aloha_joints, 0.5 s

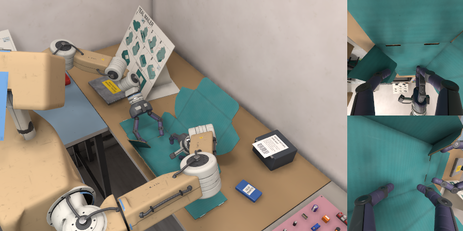R joints 98 13 -115 70 -33 26 71, 504 -17 36, 6 59 -81, -2 81 59, 50, tips 0 -33 145, 0 34 147. L joints 93 32 -106 81 -35 34 -32, 459 82 56, -6 -74 -67, 100 -8 -1, 64, tips 0 41 146, 0 -40 147. Torso joints 418. Base. Camera -59 -659 1019, 47 56 -68, 78 -62 3
[1.619, 0.560, -1.855, 1.415, -0.606, 0.591, -0.554, 0.51, 0.000, 0.041, 0.146, 0.000, -0.040, 0.147, 1.709, 0.220, -2.008, 1.214, -0.574, 0.446, 1.233, 0.40, 0.000, -0.033, 0.145, 0.000, 0.034, 0.147, 0.418, 0.000, 0.000, 0.000]

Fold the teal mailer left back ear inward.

[1.682, 0.656, -1.937, 1.314, -0.672, 0.733, -0.683, 0.52, 0.000, 0.041, 0.146, 0.000, -0.042, 0.147, 1.692, 0.223, -2.012, 1.213, -0.569, 0.443, 1.229, 0.56, 0.000, -0.053, 0.147, 0.000, 0.035, 0.146, 0.418, 0.000, 0.000, 0.000]
